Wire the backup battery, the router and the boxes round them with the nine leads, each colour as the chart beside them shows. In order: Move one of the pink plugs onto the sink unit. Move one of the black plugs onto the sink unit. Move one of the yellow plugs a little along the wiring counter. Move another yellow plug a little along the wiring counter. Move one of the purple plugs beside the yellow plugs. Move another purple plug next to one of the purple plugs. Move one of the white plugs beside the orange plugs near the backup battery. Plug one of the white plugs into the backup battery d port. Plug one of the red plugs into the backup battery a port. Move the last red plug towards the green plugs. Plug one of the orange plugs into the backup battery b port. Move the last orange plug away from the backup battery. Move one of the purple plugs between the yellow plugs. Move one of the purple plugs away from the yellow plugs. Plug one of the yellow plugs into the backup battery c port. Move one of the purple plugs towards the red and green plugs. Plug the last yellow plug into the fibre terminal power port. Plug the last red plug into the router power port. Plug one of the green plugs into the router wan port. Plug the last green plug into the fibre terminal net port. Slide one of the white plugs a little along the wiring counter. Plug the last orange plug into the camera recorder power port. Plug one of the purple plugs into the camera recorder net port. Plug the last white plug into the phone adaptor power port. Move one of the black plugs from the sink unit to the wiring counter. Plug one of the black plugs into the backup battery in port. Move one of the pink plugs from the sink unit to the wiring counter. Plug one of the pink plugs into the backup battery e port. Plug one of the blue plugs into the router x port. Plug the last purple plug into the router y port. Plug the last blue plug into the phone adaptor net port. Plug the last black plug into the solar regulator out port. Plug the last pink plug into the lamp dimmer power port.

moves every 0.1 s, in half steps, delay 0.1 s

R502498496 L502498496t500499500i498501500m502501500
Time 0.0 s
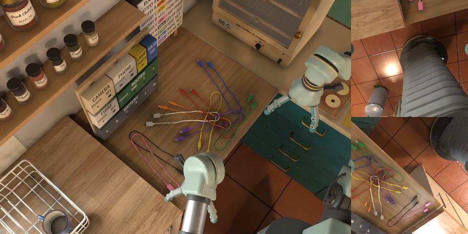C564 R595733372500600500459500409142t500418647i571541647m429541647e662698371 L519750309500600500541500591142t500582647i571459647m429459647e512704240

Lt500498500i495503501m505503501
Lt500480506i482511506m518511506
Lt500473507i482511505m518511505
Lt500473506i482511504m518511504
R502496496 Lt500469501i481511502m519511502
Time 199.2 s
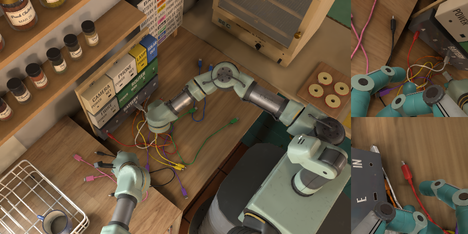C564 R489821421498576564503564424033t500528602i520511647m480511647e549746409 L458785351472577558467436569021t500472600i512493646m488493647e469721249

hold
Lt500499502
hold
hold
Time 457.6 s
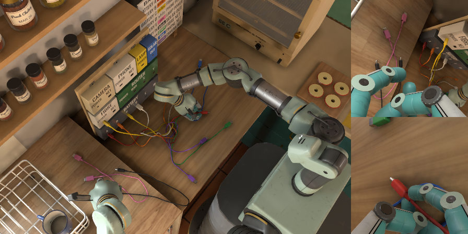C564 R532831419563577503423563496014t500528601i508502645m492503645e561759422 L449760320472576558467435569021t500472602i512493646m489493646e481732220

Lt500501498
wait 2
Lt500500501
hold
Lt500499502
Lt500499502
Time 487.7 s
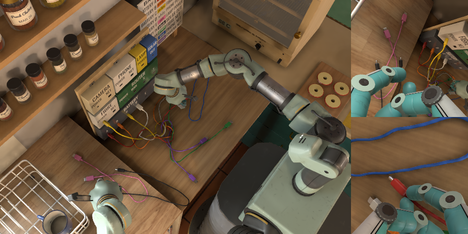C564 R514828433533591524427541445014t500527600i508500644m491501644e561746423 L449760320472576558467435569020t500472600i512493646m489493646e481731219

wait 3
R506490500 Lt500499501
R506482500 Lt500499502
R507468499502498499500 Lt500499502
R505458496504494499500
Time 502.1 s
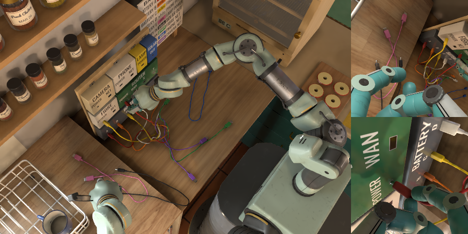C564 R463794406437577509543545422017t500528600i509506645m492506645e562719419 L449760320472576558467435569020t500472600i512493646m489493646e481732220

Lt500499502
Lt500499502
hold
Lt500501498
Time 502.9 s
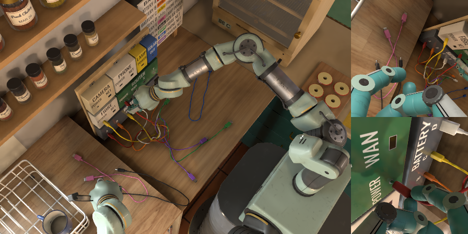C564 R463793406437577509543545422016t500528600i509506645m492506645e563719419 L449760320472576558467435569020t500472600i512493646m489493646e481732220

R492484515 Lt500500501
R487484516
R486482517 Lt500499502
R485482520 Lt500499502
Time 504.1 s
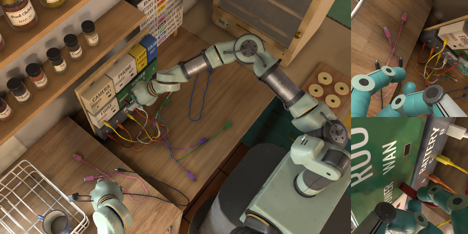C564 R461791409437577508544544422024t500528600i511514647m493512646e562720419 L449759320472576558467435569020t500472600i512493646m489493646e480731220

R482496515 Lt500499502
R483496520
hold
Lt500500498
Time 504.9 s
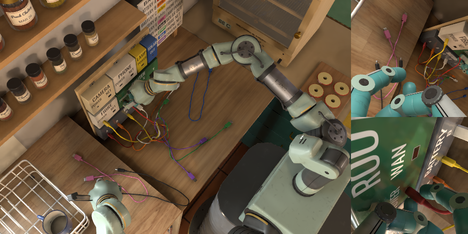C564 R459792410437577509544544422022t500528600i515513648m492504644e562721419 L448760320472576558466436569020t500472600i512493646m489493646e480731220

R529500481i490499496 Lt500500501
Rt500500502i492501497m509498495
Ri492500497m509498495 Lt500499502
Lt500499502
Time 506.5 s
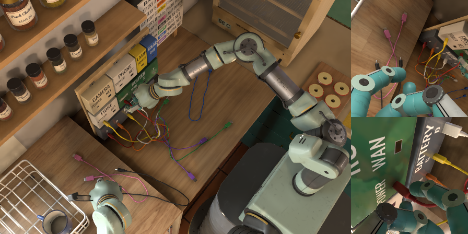C564 R462793408436577509543545422021t500528601i511504646m485503644e563719419 L449760320472576558467435569021t500472602i512493646m489493646e481732219

Ri495510500
Ri500507502 Lt500501498
Ri503503504
Rt500500501i507495503
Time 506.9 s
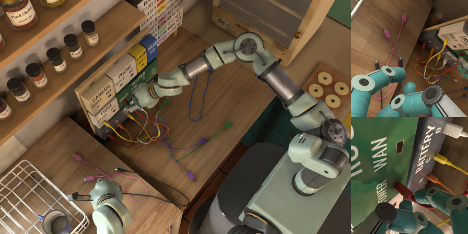C564 R462792408436577509543545422023t500528600i508513646m485503644e563719419 L449760320472576558467435569020t500472600i512493646m489493646e481732219

Rt500500502i508490503 Lt500500501
Rt500500502i504491499
Ri499497498m501502501 Lt500499502
Ri496501498m502503502 Lt500499502
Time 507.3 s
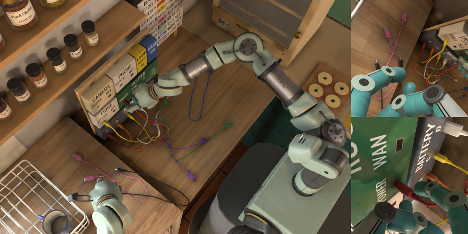C564 R462792408436577509543545422024t500528602i516505649m485503644e563719419 L449760320472576558467435569020t500472601i512493646m489493646e481732219

R504500502i497502499
Lt500500498
Lt500501497
Lt500501498
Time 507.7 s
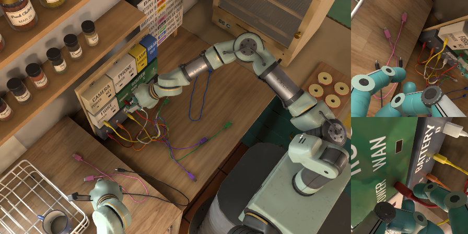C564 R462793408436577509543545422022t500528602i513507647m487505646e563719419 L449760320472576558467435569021t500471601i512493646m489493646e481732219

Rt500500499
Rm501501499
Rm502501499 Lt500500501
R510492499t500500501e499494496
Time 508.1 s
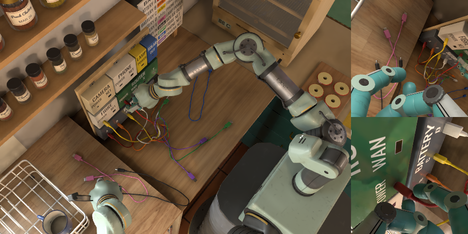C564 R462793408436577509543545422021t500528601i513507647m488506646e563719419 L449760320472576558467435569020t500472600i512493646m489493646e481732219

R514484498m501500500 Lt500499502
R527472498500502500500i499500499m500499500
R538458499500504500500m499500501
R551454502503510497500t500500499 Lt500501498
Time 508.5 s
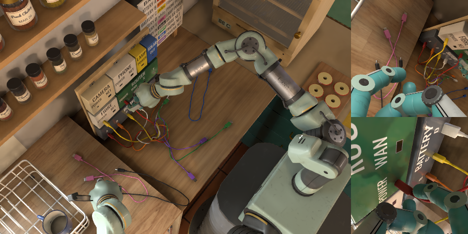C564 R465790408436577510542545421021t500528602i512507646m488506646e565715420 L448760320472576558467435569021t500471602i512493646m489493646e481732219

R558456504503520495500t500500497
R562468505505530491500t500500498m501500500
R562478508505538488500
R560488512506542485500m501500500
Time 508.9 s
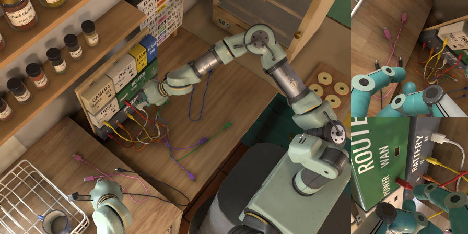C564 R474784409441579520533545417021t500528600i512507646m488506646e569707418 L449759320472576558467435569020t500473600i512493646m489493646e481732219

R558494516506546482500t500500501
R555500519503546482500 Lt500499501
R551504523500544479500t500500502e482492479 Lt500499502
R546510527498542478500e483506489 Lt500499502
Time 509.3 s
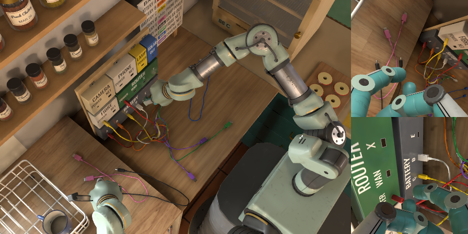C564 R483784412456583534516545412021t500528601i512507646m488506647e568702414 L449760320472576558467435569021t500472601i512493646m489493646e481732220

R543516529494542477500t500500498
R539522530489542478500 Lt500501498
R536526530489540478500
R531530531488540479500
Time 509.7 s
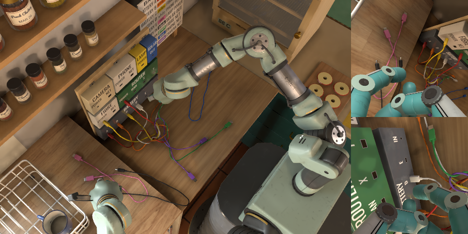C564 R489788417475589538501540408021t500528599i512507646m488506647e565704413 L449760320472576558467435569020t500472600i512493646m489493646e481732220

R529536531486540480500
R524540532485540482500t500500501
R520548530483538483500t500500502e473564512 Lt500500501
R514560530483538486500t500500502e470578514 Lt500499501
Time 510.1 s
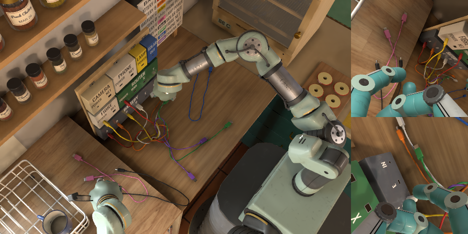C564 R493794422493594534484533407021t500528600i512507646m488506647e562710413 L449760320472576558467435569020t500473600i512493646m489493646e481732219

R510574528483538489500t500500502 Lt500499502
R505580525484538490500 Lt500499502
R498578520485534492500t500500498
R496564514488526495500t500499497 Lt500501498
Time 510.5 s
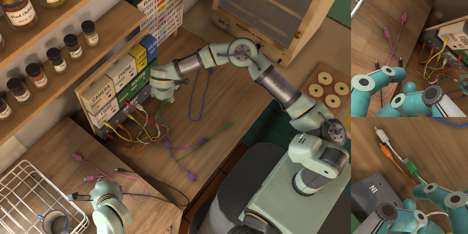C564 R494807426506597525467526409021t500528602i512507646m488506647e557723415 L449760320472576558467435569021t500472602i512493646m489493646e481732219

R496546508492518496500t500499498
R498526504494510500500
R501512502
Rt500500501
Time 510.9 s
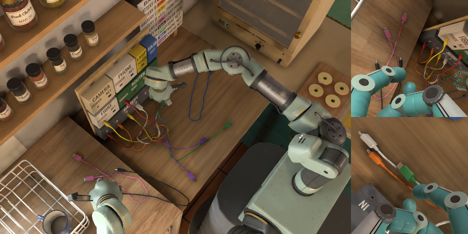C564 R493813427509597521460523411020t500527600i512507646m488506647e555730414 L449760320472576558467435569020t500473600i512493646m489493646e481732219

Rt500501501 Lt500500501
Rt500501502 Lt500499501
Rt500501502 Lt500499502
Lt500499502
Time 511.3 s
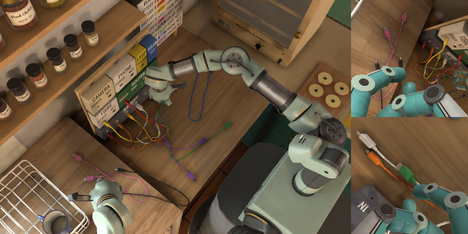C564 R493813427509597521460522411021t500528602i512507646m488506647e555730414 L449760320472576558467435569021t500472601i512493646m489493646e481732219

Rt500500498
Rt500499497 Lt500501498
R504496499t500499498
hold
hold
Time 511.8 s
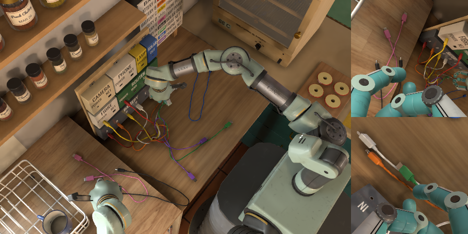C564 R493813427509597521460522411020t500528600i512507646m488506647e555730414 L449760320472576558467435569020t500473600i512493646m489493646e481732219

Rt500500501
Lt500500501
Rt500501502 Lt500499501
R503500500501502502500t500501502 Lt500499502
R506506500504508507500 Lt500499502
R508514501507514515500t500500498
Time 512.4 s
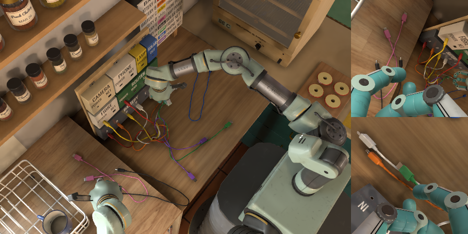C564 R493813427508597521459523412021t500529602i512507646m488506647e555730415 L449760320472576558467435569021t500472602i512493646m489493646e481732219

R513522503511520522500t500499497 Lt500500498
R515526503513524528500t500499498 Lt500501497
R515530503516526531500e529510531 Lt500501498
R514530501516528531500e526522531
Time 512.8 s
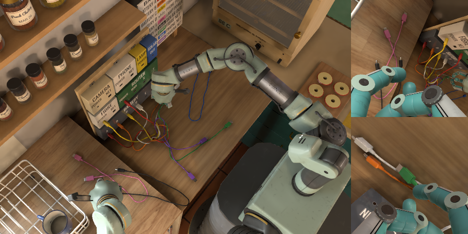C564 R495818428498596527446522419020t500528600i512507646m488506647e559729419 L449760320472576558467435569020t500472600i512493646m489493646e481732219

R510532499514526530500t500500501e522528526
R507530499512522527500e515534521 Lt500500501
R504528502t500501501e506536513
R501524504505508509500t500501502e505536509 Lt500499502
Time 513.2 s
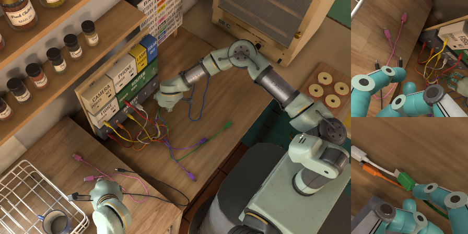C564 R495823428488593535433519428020t500528601i512507646m488506647e562733423 L449760320472576558467435569020t500472600i512493646m489493646e481732219

R500520506
R498514504t500499499
Rt500499497 Lt500500498
R502502499t500499498
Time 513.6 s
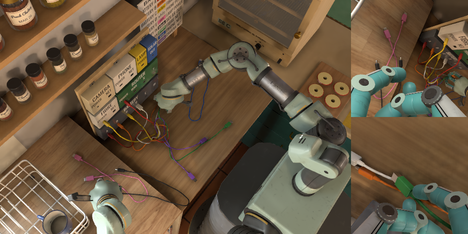C564 R495826429488593536432518429020t500528601i512507646m488506647e562737424 L449760320472576558467435569021t500471602i512493646m489493646e481732219

Lt500501498
hold
R503498500
Rt500500501 Lt500500501
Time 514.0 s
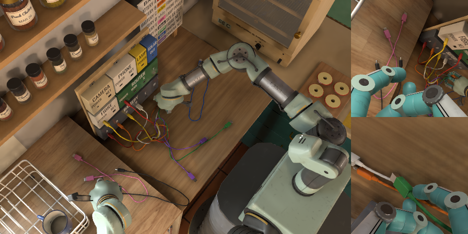C564 R495826429488592536432519429020t500528600i512507646m488506647e562737424 L449760320472576558467435569020t500472600i512493646m489493646e481732219

Rt500501502
R506494500t500501502 Lt500499502
Lt500499502
Rt500500498
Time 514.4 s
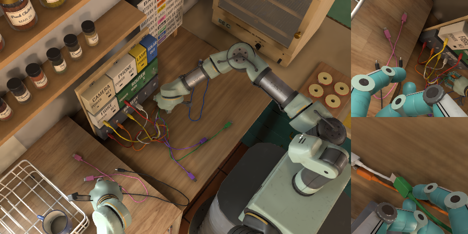C564 R495826429488592536432519429021t500528602i512507646m488506647e562737424 L449760320472576558467435569021t500472602i512493646m489493646e481732219

Lt500501498
Rt500499498
hold
hold
Rt500500501i489494495m511494495
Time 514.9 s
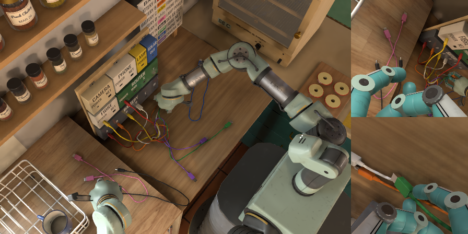C564 R495826429488592536432519429020t500528600i512507646m488506647e562737424 L449760320472576558467435569020t500472600i512493646m489493646e481732219

Ri488493494m512493494 Lt500500501
Rt500501502i488493494m512493493
Ri485494491m515494491 Lt500499502
Ri485496491m515497491 Lt500499502
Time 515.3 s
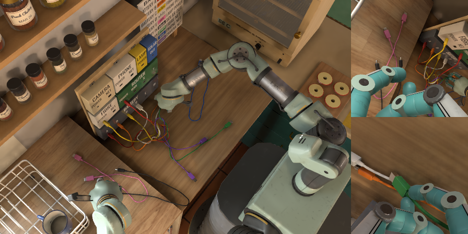C564 R495826429488592536432519429015t500528601i509501645m491501645e562737424 L449760320472576558467435569020t500472600i512493646m489493646e481732219

Rt500499499
Rt500499497i486498492m515499492 Lt500500498
Rt500499498
Lt500501498
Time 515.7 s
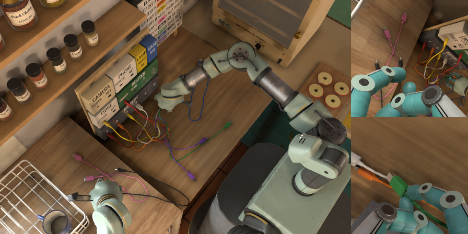C564 R495826429488592536432519429014t500528599i508500644m492500644e562737424 L449760320472576558467435569020t500472600i512493646m489493646e481732219

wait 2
R503492500503496497500 Lt500500501
R501484502506492492500
R500472503513486484500 Lt500499502
R498464501518480477500
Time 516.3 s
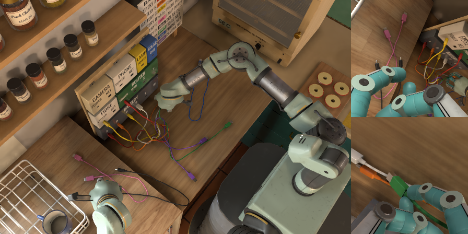C564 R495824429490592538435523427014t500527600i508500644m492500644e561735422 L449760320472576558467435569020t500472601i512493646m489493646e481732219

R497456500521474472500
R496450498524470469500 Lt500500498
R495448497524468469500e466476456
R493446495524464472500e472474461 Lt500501498
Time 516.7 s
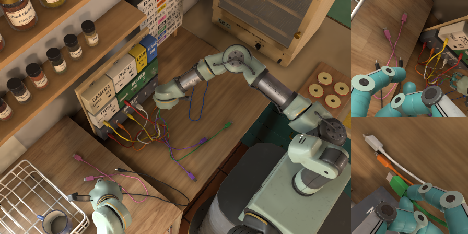C564 R494817429497588548452541423014t500528599i508500644m492500644e556730415 L448760320472576558467435569021t500472600i512493646m489493646e481732219

R492446491523462475500e479474466
R491446489522460476500e482468466
R491448484522458479500e485474473 Lt500500501
R490448482521458482500e489476478
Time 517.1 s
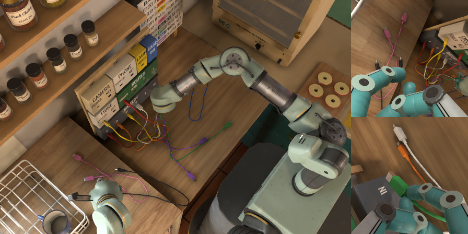C564 R492809428497581558475556421014t500528599i508500644m492500644e553725410 L449760320472576558467435569020t500472600i512493646m489493646e481732219

R488450479518456485500 Lt500499502
R486452478518456487500 Lt500499502
R486454478515454490500
R488456476512454493500 Lt500501498
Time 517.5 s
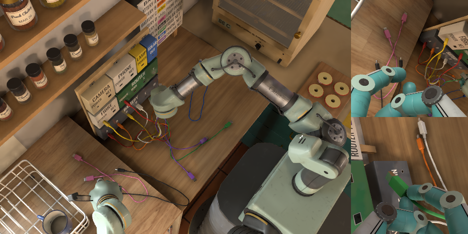C564 R489801425488575564499565424013t500527600i508500644m492500644e553719408 L449760320472576558467435569021t500471602i512493646m489493646e481732219

R486458478510452494500
R486460478510452497500
R485464476510452497500
R485466476509452498500
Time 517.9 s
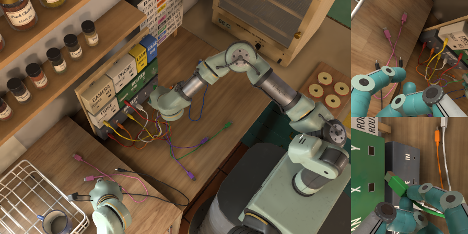C564 R486795421473572564521569431014t500528599i508500644m492500644e556713408 L449760320472576558467435569020t500473600i512493646m489493646e481732220

R484468477507450496500 Lt500500501
R484470477505450496500
R485474479502450496500 Lt500499502
R485476479499452496500 Lt500499502
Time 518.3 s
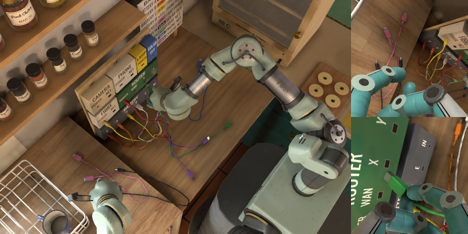C564 R483791417458571557540570441013t500527600i508500644m492500644e560710411 L449760320472576558467435569020t500472601i512493646m489493646e481732220

R485484482494458492500
R487492485490462488500 Lt500500498
R489504491487472485500
R492510496487480485500e502514512 Lt500501498
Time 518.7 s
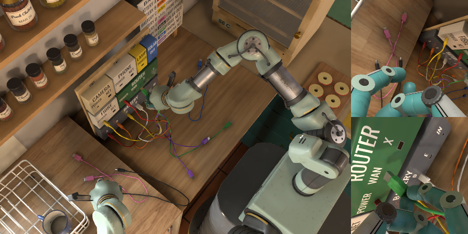C564 R480789414451576544556565449014t500528599i508500644m492500644e564710415 L449760320472576558467435569021t500472600i512493646m489493646e481732219

R491512502490490488500e495516504
R493510504e493514501
R497508503496498498500e493514501 Lt500500501
hold
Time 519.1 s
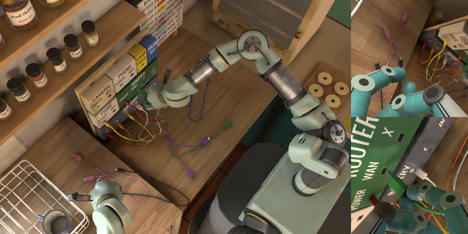C564 R478792414454580538562560449014t500528599i508500644m492500644e563711416 L449760320472576558467435569020t500472600i512493646m489493646e481732219

Lt500499502
hold
hold
Lt500500498
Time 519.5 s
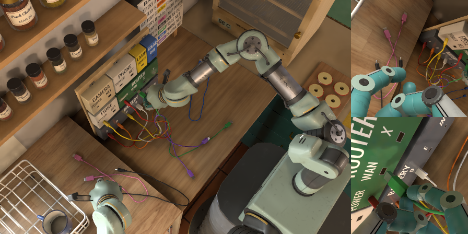C564 R478792414453580537562560449014t500528600i508500644m492500644e564711416 L449760320472576558467435569021t500472602i512493646m489493646e481732219

R501498502
R498498504496498501500 Lt500501498
R492500506494498502500
R486504509494498502500
R485506510 Lt500500501
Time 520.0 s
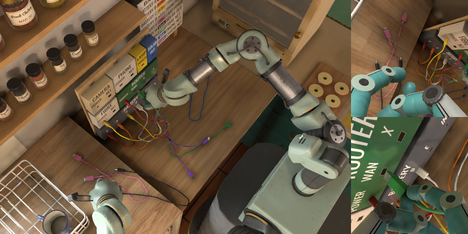C564 R477793415453581535562559448014t500528599i508500644m492500644e564713417 L449760320472576558467435569020t500472600i512493646m489493646e481732219

R484506509
R485502507498500501500 Lt500499502
R489496509 Lt500499502
R489490515
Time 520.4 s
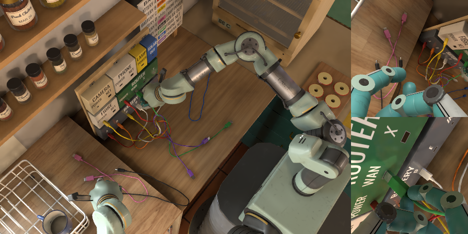C564 R474794416453581534562558447014t500527600i508503644m492501644e563715417 L449760320472576558467435569021t500472602i512493646m489493646e481732219

R487488519 Lt500501498
R482490523
R479490525
R478490526501500502500
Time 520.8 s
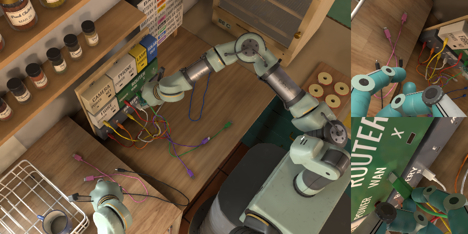C564 R473793416453582533562558447018t500528599i507510645m490507645e562716417 L449759320472576558467435569020t500472600i512493646m489493646e481731220

R478488529t500500501m513494493
R479488531i490489493 Lt500500501
R479490531t500501502
R480490530t500501502 Lt500499502
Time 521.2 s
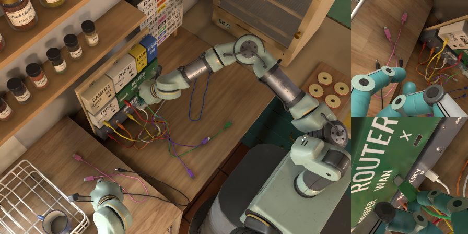C564 R471792417453582532563557447027t500528601i507518646m490514647e561717416 L449759320472576558467435569020t500472600i512493646m489493646e480731220

R485492528 Lt500499502
R494492524m509490495
R503494516 Lt500500498
R512498508
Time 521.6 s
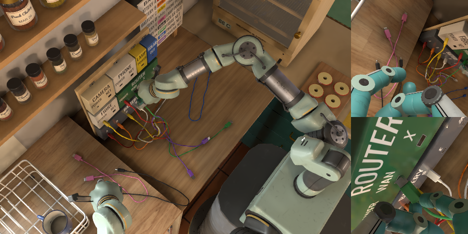C564 R470793417453582532563557447030t500529602i505520645m488516648e561718416 L449760320472576558467435569021t500472602i512493646m489493646e480731220

R520500502 Lt500501498
R520500499
R516498500
R508496501i491489493 Lt500500501
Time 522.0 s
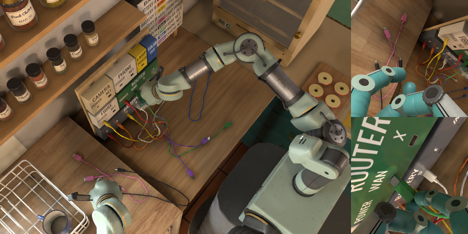C564 R473794417452581533562558447021t500529602i506511645m489509646e562716417 L448760321472576558467435569020t500472600i512493646m489493646e480731220

Ri491492494
Rm509497496 Lt500499502
Rt500499498m509496496 Lt500499502
Ri491492495
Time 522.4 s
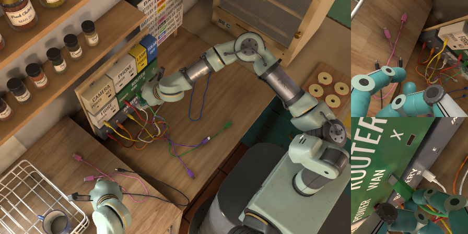C564 R473794417452581534562558447020t500528602i506510645m489508646e562716417 L449760320472576558467435569021t500472602i512493646m489493646e481732220

Lt500500498
R506496500 Lt500501497
R509496498 Lt500501498
R512496495
